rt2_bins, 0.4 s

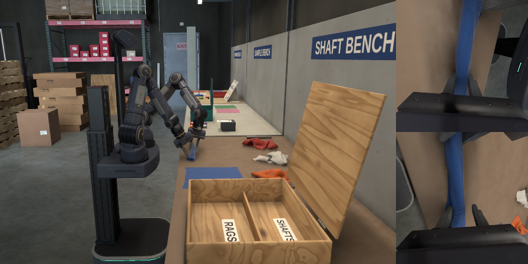R 387 -69 829, 52 -1 -86, 86 0 52, 47. L 392 74 819, -21 1 -98, -98 0 21, 27. Base. Camera 411 -1818 1374, 1 97 -23, 100 -1 -1

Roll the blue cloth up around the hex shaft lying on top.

0 130 130 135 130 174 129 144 128 129 127 127 124 128 217 128 128 128
